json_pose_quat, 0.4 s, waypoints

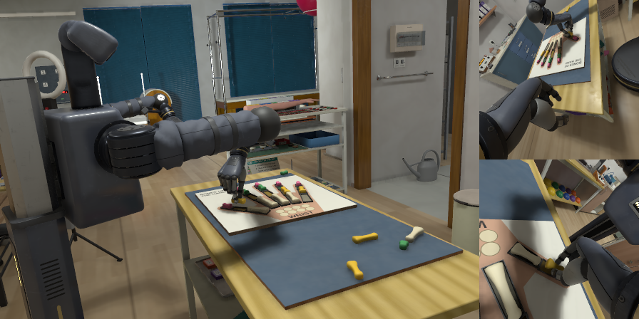R 456 -56 61, 0 1 -100, -92 -40 0, 3, tips 15 34 124, 16 59 125, 7 45 63, -10 42 56, -22 42 51. L 520 410 162, 0 0 -100, -24 97 0, 20, tips 15 -23 125, 15 -71 126, 7 -44 74, -10 -41 66, -21 -39 60. Base. Camera -248 -1002 463, 59 77 -23, 78 -62 -8
{"right": {"position": [0.456, -0.056, 0.061], "rotation": [0.003, -0.837, 0.547, 0.001], "gripper": 0.003, "thumb": [0.015, 0.034, 0.124], "index": [0.016, 0.059, 0.125], "middle": [0.007, 0.045, 0.063], "ring": [-0.010, 0.042, 0.056], "little": [-0.022, 0.042, 0.051]}, "left": {"position": [0.520, 0.410, 0.162], "rotation": [0.001, -0.123, 0.992, 0.001], "gripper": 0.020, "thumb": [0.015, -0.023, 0.125], "index": [0.015, -0.071, 0.126], "middle": [0.007, -0.044, 0.074], "ring": [-0.010, -0.041, 0.066], "little": [-0.021, -0.039, 0.060]}, "base": [0.000, 0.000, 0.000]}

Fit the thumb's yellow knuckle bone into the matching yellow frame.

{"right": {"position": [0.457, -0.057, 0.051], "rotation": [0.005, -0.833, 0.553, -0.001], "gripper": 0.000, "thumb": [0.017, 0.046, 0.121], "index": [0.018, 0.048, 0.122], "middle": [0.006, 0.045, 0.063], "ring": [-0.010, 0.041, 0.056], "little": [-0.021, 0.041, 0.051]}, "left": {"position": [0.519, 0.410, 0.162], "thumb": [0.015, -0.022, 0.125], "index": [0.014, -0.072, 0.126], "middle": [0.007, -0.043, 0.073], "ring": [-0.010, -0.041, 0.065]}, "base": [0.000, 0.000, 0.001]}
